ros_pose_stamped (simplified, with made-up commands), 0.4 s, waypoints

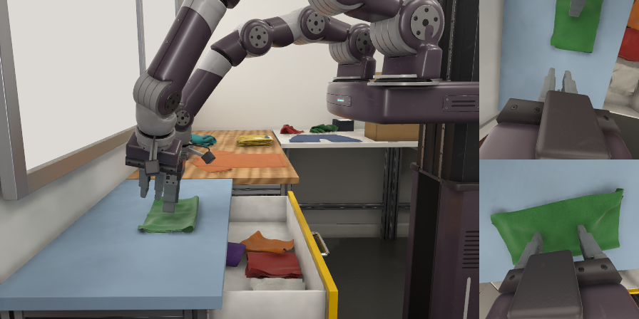R 561 2 831, 12 0 -99, 4 -100 1, 70. L 560 209 921, 19 -44 -88, -98 -1 -20, 18. Base. Camera 376 994 1136, 1 -98 -19, -100 -1 -1
right_pose: {position: {x: 0.5615, y: 0.0022, z: 0.8313}, orientation: {x: 0.998, y: 0.018, z: 0.062, w: 0.002}}
right_gripper: {position: 0.0704}
left_pose: {position: {x: 0.5600, y: 0.2088, z: 0.9207}, orientation: {x: 0.672, y: -0.698, z: 0.231, w: 0.088}}
left_gripper: {position: 0.0179}
base: {forward: 0.0000, left: 0.0000, turn_left: 0.000}

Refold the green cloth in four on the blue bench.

right_pose: {position: {x: 0.5611, y: 0.0009, z: 0.8141}, orientation: {x: 0.998, y: 0.023, z: 0.065, w: 0.002}}
left_pose: {position: {x: 0.5600, y: 0.2086, z: 0.9207}, orientation: {x: 0.672, y: -0.698, z: 0.231, w: 0.088}}
base: {forward: -0.0001, left: -0.0001, turn_left: 0.000}
